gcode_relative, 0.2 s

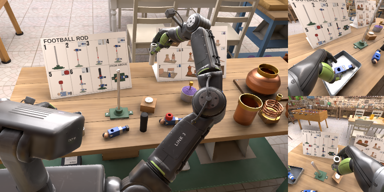R 579 -320 1125, -4 57 -82, 100 7 0, 3, tips 16 37 124, 16 65 124, 7 45 63, -10 43 56, -22 42 51. L 472 81 846, -11 -58 -81, -99 16 1, 24, tips 15 -20 125, 15 -74 126, 7 -43 75, -10 -40 66, -22 -40 59. Base. Camera -266 -178 1609, 76 -11 -65, -9 -99 6

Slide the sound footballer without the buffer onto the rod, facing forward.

T1 G91 G1 X0.0 Y0.0 Z0.0 A0.0 B0.0 C0.0 S0.0
T2 G91 G1 X-6.5 Y-29.1 Z16.6 A1.0 B0.0 C5.0 S24.0
